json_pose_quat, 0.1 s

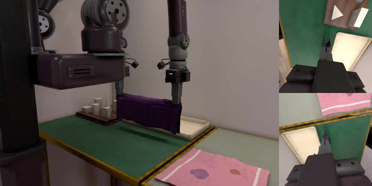R 363 -244 179, 0 0 -100, -100 0 0, 2. L 355 60 178, -1 0 -100, 100 1 -1, 2. Base. Camera -338 -641 361, 75 63 -19, 64 -77 0
{"right": {"position": [0.363, -0.244, 0.179], "rotation": [0.001, 0.707, -0.707, -0.002], "gripper": 0.002}, "left": {"position": [0.355, 0.060, 0.178], "rotation": [0.004, -0.705, -0.709, 0.003], "gripper": 0.002}, "base": [0.000, 0.000, 0.000]}

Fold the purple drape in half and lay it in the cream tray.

{"right": {"position": [0.400, -0.243, 0.171], "gripper": 0.000}, "left": {"position": [0.391, 0.061, 0.170], "rotation": [0.004, -0.702, -0.712, 0.003], "gripper": 0.000}}
